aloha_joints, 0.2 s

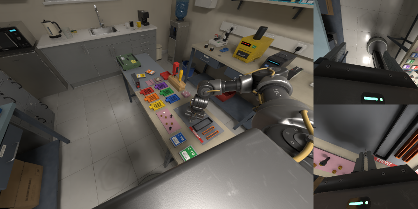R joints 75 62 -106 113 -65 -17 3, 390 -409 51, 0 0 -100, -71 -70 0, 11. L joints -30 139 34 103 -72 39 136, 477 416 438, 0 0 -100, 0 -100 0, 110. Torso joints 870. Base. Camera 121 -30 702, 59 -25 -77, -39 -92 0
[-0.516, 2.431, 0.590, 1.790, -1.265, 0.674, 2.371, 1.00, 1.309, 1.083, -1.845, 1.969, -1.141, -0.303, 0.055, 0.10, 0.870, 0.000, 0.000, 0.000]

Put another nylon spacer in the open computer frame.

[-0.516, 2.431, 0.590, 1.790, -1.265, 0.674, 2.371, 1.00, 1.298, 1.079, -1.846, 1.957, -1.130, -0.308, 0.045, 0.07, 0.870, 0.000, 0.000, 0.000]
